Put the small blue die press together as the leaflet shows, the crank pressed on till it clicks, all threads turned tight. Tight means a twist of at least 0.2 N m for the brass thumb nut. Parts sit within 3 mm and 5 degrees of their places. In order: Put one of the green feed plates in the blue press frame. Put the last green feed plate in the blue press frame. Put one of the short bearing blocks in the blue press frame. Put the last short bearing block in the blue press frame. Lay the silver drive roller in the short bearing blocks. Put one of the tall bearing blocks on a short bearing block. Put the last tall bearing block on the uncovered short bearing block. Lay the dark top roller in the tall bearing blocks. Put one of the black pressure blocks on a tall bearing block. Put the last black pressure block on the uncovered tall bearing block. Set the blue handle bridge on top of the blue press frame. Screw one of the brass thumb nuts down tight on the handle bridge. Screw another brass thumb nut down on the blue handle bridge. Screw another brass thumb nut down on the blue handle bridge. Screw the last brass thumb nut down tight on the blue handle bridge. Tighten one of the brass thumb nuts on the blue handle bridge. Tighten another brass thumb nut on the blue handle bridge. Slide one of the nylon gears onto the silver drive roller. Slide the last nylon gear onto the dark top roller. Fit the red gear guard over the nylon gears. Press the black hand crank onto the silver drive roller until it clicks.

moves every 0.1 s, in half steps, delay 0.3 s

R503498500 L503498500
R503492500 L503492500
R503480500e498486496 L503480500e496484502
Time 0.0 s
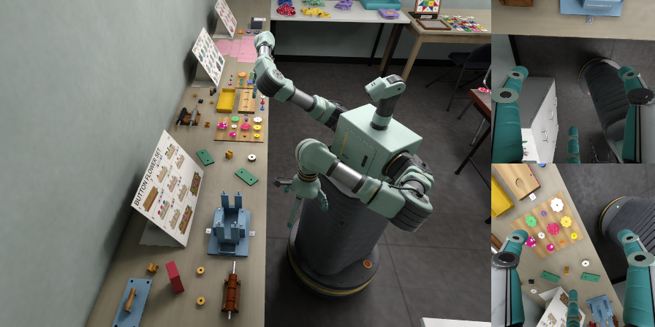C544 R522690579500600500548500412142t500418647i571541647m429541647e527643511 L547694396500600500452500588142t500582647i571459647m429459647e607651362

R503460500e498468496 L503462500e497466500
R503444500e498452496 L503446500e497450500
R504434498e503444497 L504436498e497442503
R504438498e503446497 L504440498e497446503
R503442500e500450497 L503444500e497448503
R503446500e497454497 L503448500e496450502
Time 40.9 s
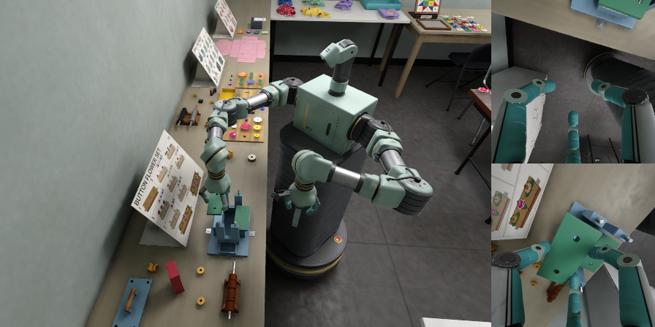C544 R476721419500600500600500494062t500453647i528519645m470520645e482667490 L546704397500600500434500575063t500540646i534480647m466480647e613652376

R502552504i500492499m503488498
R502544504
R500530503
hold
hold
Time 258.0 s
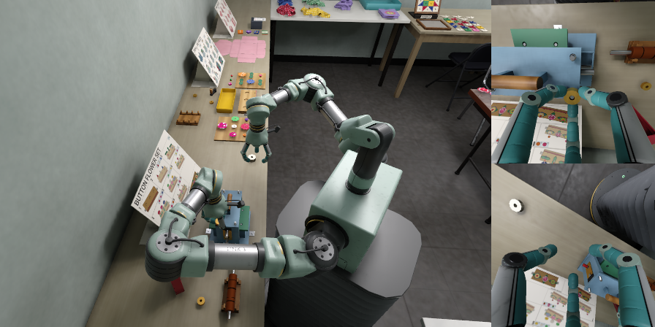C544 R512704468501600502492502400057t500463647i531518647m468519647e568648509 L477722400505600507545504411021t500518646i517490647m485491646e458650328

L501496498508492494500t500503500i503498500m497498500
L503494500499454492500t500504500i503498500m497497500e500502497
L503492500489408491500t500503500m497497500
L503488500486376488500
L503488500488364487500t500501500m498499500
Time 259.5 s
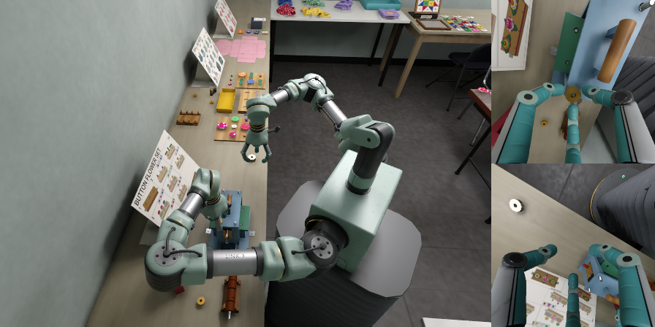C544 R512704468501600502492502400057t500463647i531518647m468519647e568648509 L477720400508599511556487581033t500524646i522488647m479487647e457656325

L503498500492362485500
L503498500489362485500
L504498498489362485500e496518505
L503498500490362484500
L503498500490362484500
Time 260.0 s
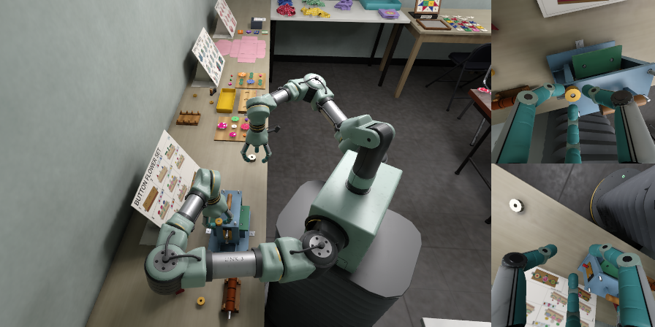C544 R512704468501600502492502400057t500463647i531518647m468519647e568648509 L477720400507599512454493589033t500524646i522488647m479487647e457661325

L503498500490360484500
L503498500489360485500
L503498500489362485500e498516509
L503500500489362485500
L503504500491362487500
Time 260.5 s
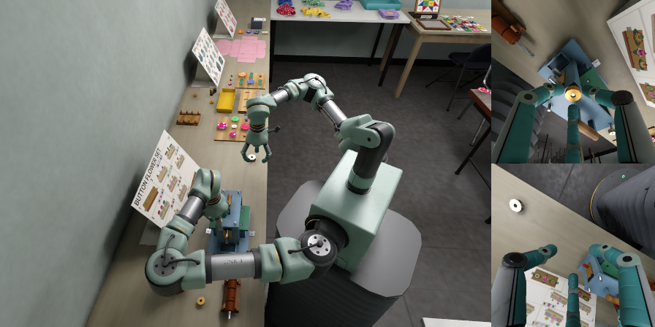C544 R512704468501600502492502400057t500463647i531518647m468519647e568648509 L477720400507599512400507502033t500524646i522488647m479487647e456666326

L503506500489360488500
L503508500487368491500
L503504500490408494500
L503502500494454498500
hold
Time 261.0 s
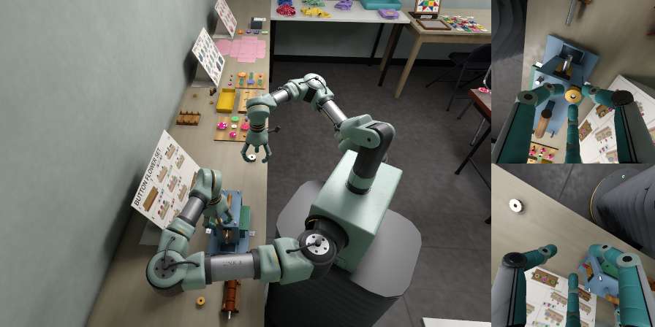C544 R512704468501600502492502400057t500463647i531518647m468519647e568648509 L477721400506599510451511414033t500524646i522488647m479487647e456671328

hold
hold
Lt500496500i495502499m503502500
Li494503499m504503500
Lt500496500m504503500
Lt500496500i495502500m504503500
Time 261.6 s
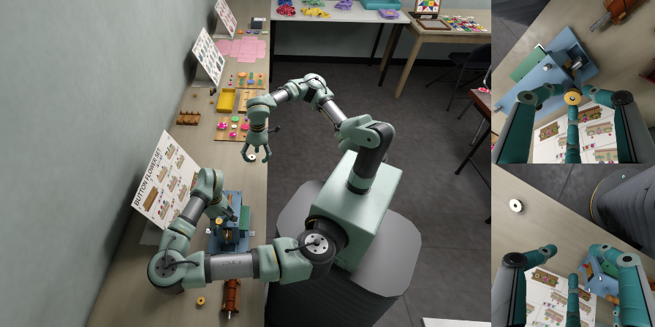C544 R512704468501600502492502400057t500463647i531518647m468519647e568648509 L477722400505600508479509403033t500524646i522488647m479487647e456672329

Lt500496500i500499500m505503500
Lt500499500i499501500m501501500
Lt500497498i494503497m505503497
Lt500495497i490506495m508504495
Li491505496
hold
L503496500502508501500
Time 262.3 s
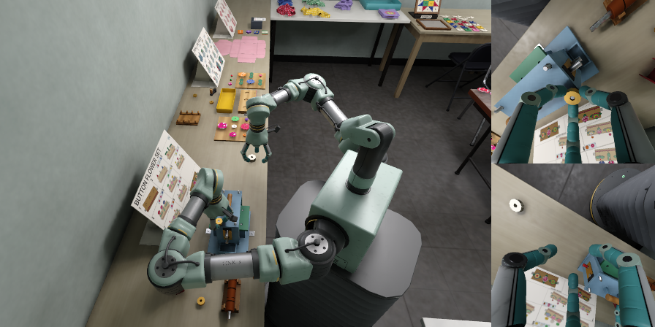C544 R512704469501600502492502400057t500463647i531518647m468519647e568648509 L477722400505600508479509403021t500519646i516491646m484491646e456672329

L503496500502548504500
L501496498505594507500
L501496498506626511500
L501496498508636512500
L503496500508640512500t500494498i492506496m510503496
L503498500508640512500t500493497i491506495m511504495
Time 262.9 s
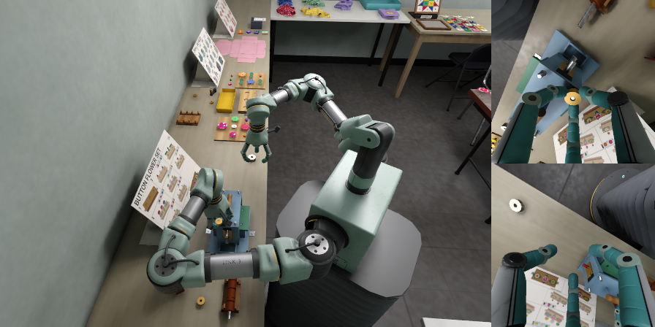C544 R512704468501600502492502400057t500463647i531518647m468519647e568648509 L477722400505600508438509422021t500519646i516490646m483491646e456670328

L503498500508640512500t500492497i491507495m512505495
L503496500508640512500e503470500
L503496500508640512500i491506496
L503496500508640512500m512504494
L503496500508640512500
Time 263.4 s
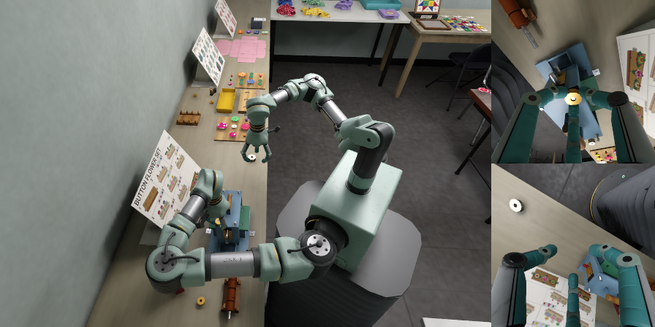C544 R512704468501600502492502400057t500463647i531518647m468519647e568648509 L477722400505600509402503518021t500519646i515492646m483492646e456664327

L503496500508640512500
L503496500508640512500
L503496500508640512500
L503496500506640511500
L503498500506640511500
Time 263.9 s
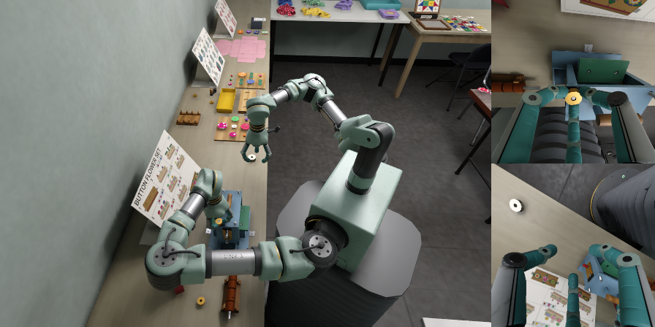C544 R512704468501600502492502400057t500463647i531518647m468519647e568648509 L477722400505599509469493595021t500519647i515492646m483492646e457659327

L503498500508640512500
L503498500508642512500e503478503
L503496500508642512500
L503496500506640511500t500491496m510503496
L501498498506640511500
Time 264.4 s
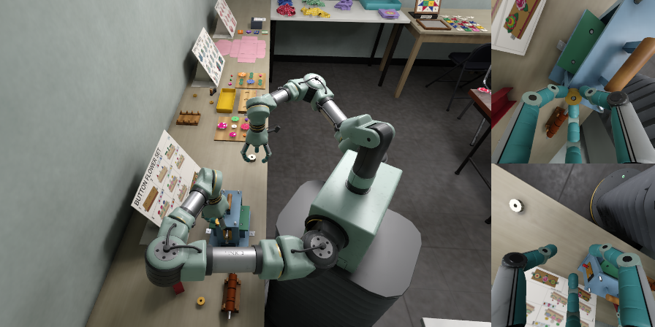C544 R512704468501600502492502400057t500463647i531518647m468519647e568648509 L477722401505600508570490571021t500519647i516492646m484492646e457655328

L501498498506640511500
L501498498508640509500
L501498498508640509500
L501498498508640512500
L501498498508632512500
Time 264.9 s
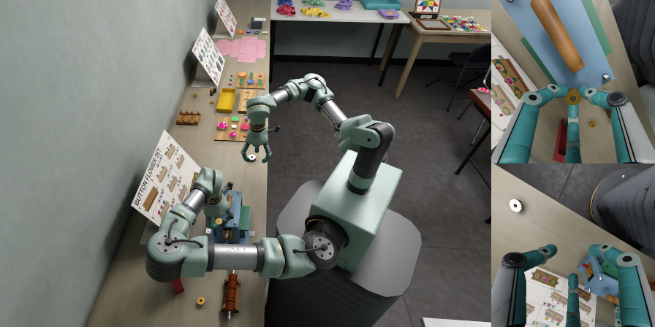C544 R512704469501600502492502400057t500463647i531518647m468519647e568648509 L477722401505600507596497471021t500519646i517492646m484491646e458651329

L503496500506592508500e505482507
L503496500502548504500i488505494m509505496
Lt500493497i490504495m507505497
L501498498500502500500t500495498i492503496m506504498
Lm506503498
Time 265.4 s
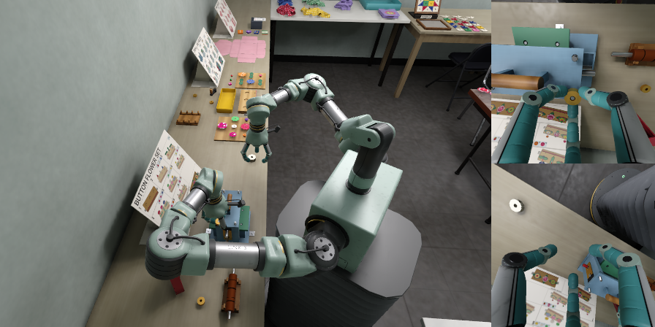C544 R512704468501600502492502400057t500463647i531518647m468519647e568648509 L477722400505600508545505411021t500518646i517492647m484490646e459648329

L501498498t500496498i494503497m505502498
L501498498504500498500t500499499i498501499m502501499
L501498498507500495500t500501500i501500500m499500500
L501498498510500495500t500502500i501499500m498499500
L501498498508492494500t500503500i502498500m497498500
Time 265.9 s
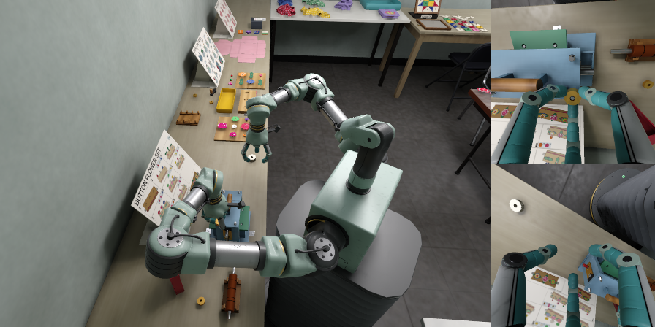C544 R512704468501600502492502400057t500463647i531518647m468519647e568648509 L477722400505600508543505410022t500519646i517491647m484491646e459647329

L501496498499452492500t500503500i503498500m497498500
L503492500489408491500
L503488500486376488500
L503488500488364487500t500501500i501499500
L503490500489360485500
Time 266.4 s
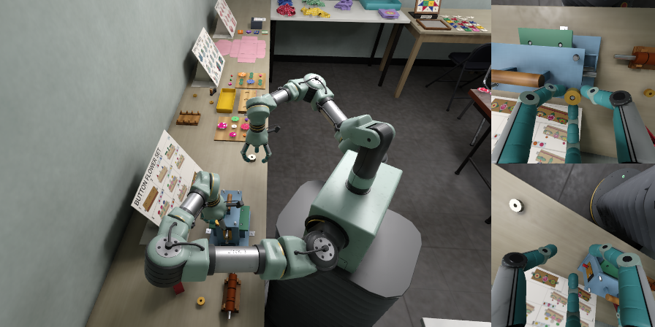C544 R512704468501600502492502400057t500463647i531518647m468519647e568648509 L477722400508599512564504423030t500523646i520489647m480489646e459649326

L503494500490360484500t500501500m499500500
L501496498490362484500
L501498498490362484500
L501498498490360484500m500499500e497514500
L503498500491360487500
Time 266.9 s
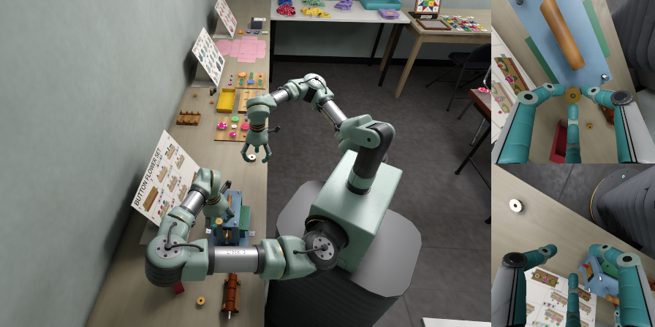C544 R512704468501600502492502400057t500463647i531518647m468519647e568648509 L477720401508599511598491518032t500524646i521488647m479488646e458652326

L503498500491360487500
L503498500489362485500
L503498500490362484500
L503498500490362484500
L503498500492360485500
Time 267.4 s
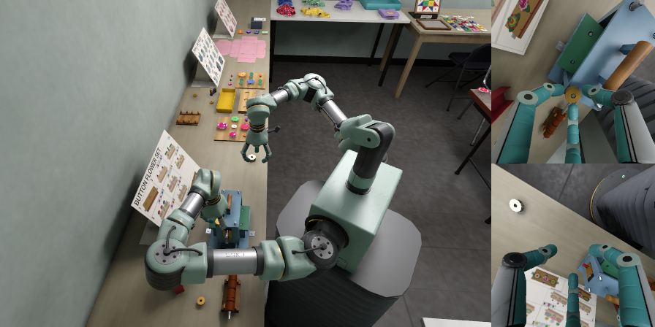C544 R512704468501600502492502400057t500463647i531518647m468519647e568648509 L477721400507599511530487595032t500524646i521488647m479488646e458656325

L504496498491360487500e497514503
L503496500489362485500
L503498500490362484500
L503498500490362484500
L501498498490360484500
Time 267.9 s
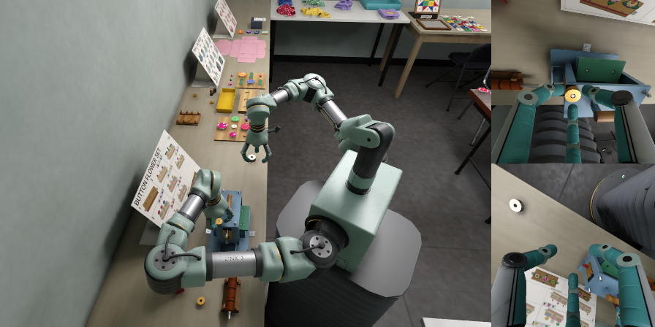C544 R512704468501600502492502400057t500463647i531518647m468519647e568648509 L477721400507599512438495578032t500524646i521488647m479487646e457659325

L503498500489360485500
L503498500489360485500e496518505
L503502500489362485500m499500500
L503504500491362487500
L503508500489360488500
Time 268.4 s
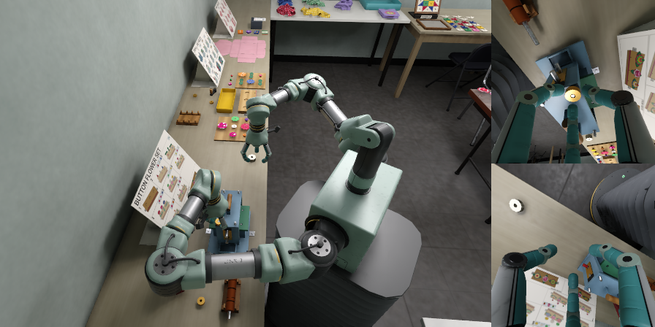C544 R512704468501600502492502400057t500463647i531518647m468519647e568648509 L477721400507599511402508483032t500524646i521488647m480487646e456664325

L503508500487368491500
L503506500490408494500
L503502500494454498500
hold
L503496500
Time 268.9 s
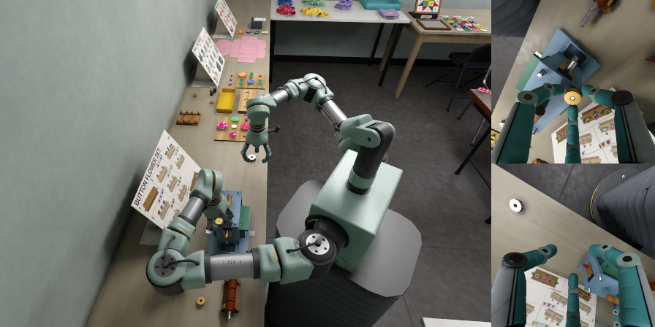C544 R512704468501600502492502400057t500463647i531518647m468519647e568648509 L477722400505600508472509405033t500524646i521488647m479487646e456670328

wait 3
Lt500496500i495503499m504502500
hold
Lm504502500
Lt500496500i500499500m504503500
Lt500496500i500499500m504503500
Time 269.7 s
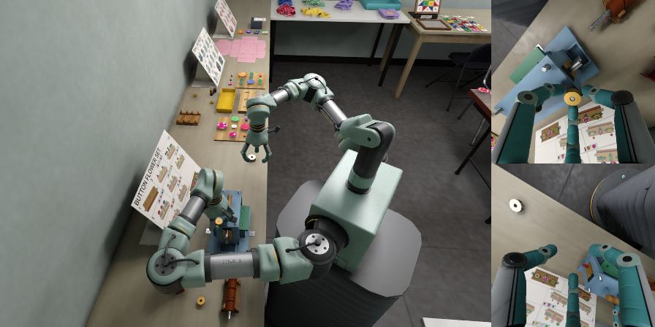C544 R512704468501600502492502400057t500463647i531518647m468519647e568648509 L477722400505600508477509403029t500522646i519489647m480488646e456670328

Lt500496500m501501500
Lt500496498i493504497m506504497
Lt500491495i486508493m513508492
Lt500486492i480512489m519512488
Lt500489495i484509492m516510491
Lt500492496i488506494m512508493
hold
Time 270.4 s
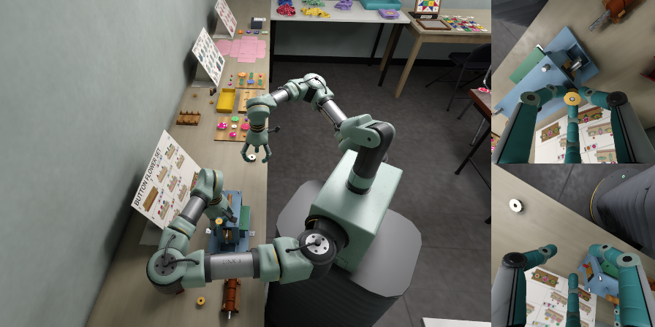C544 R512704468501600502492502400057t500463647i531518647m468519647e568648509 L477723400505600508477509403020t500517646i517491646m484491646e456670328

hold
L503498500500502500500
L503498500502526501500
L503498500503570505500
L501498498505610510500e502474501
L501498498508632512500
L501498498508638512500
L503498500508638512500t500490495i488507494m516507492
L502498501506638511500t500491496i490506495m514506493
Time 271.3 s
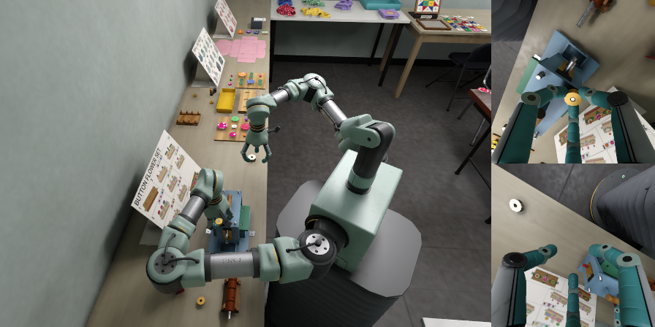C544 R512704468501600502492502400057t500463647i531518647m468519647e568648509 L477723400505600508437509423020t500518646i516491645m483492646e456666328

L502496501506638511500i491506496
L503496500506638511500
L503498500508640512500t500490496i490507496m515506493e503474500
L503498500508640512500t500491496i491507496m515506493
L503496500508640512500
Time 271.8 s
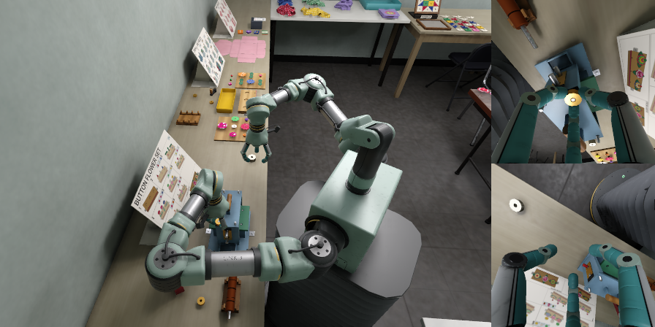C544 R512704468501600502492502400057t500463647i531518647m468519647e568648509 L477723400505600508402504518020t500518646i515490645m483492646e456662328

L503496500508638512500i492506496
L503498500508638512500
L503498500509638511500
L503496500508640509500
L503496500506640511500
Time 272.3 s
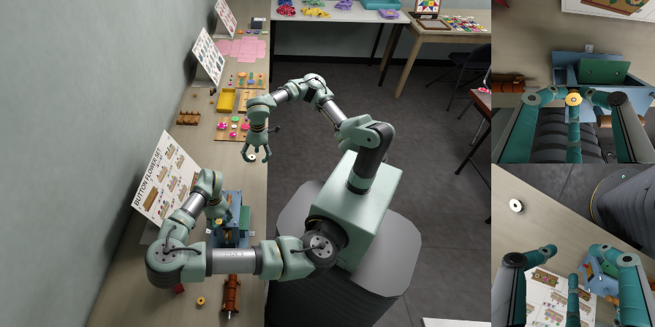C544 R512704468501600502492502400057t500463647i531518647m468519647e568648509 L476723400505600508459495591020t500519646i515491645m483492646e457657328

L504496498508640512500e505478507
L504498498508614509500t499490495i492507497m515504493
L504496498505568504500t499489495i492508496m516504493
L501498498t499488495i491511495m517502493
L500498500t499488494i489515492m518502492
